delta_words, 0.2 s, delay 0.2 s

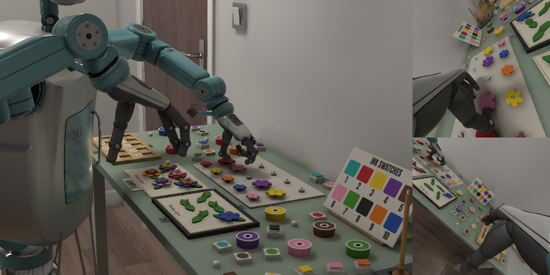R -98 301 993, 0 100 0, 91 0 41, 96, tips 15 -12 123, 21 106 124, 4 106 125. L 88 537 1655, 0 100 0, -81 1 59, 31, tips 16 -15 107, 16 -78 108, 6 -44 74. Base. Camera 564, 0 27 96, 100 0 0

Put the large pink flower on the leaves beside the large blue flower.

R right 0 L right 1 down 7 near 1 tipaway 1 tipleft 1 open 1i500500500m500500499
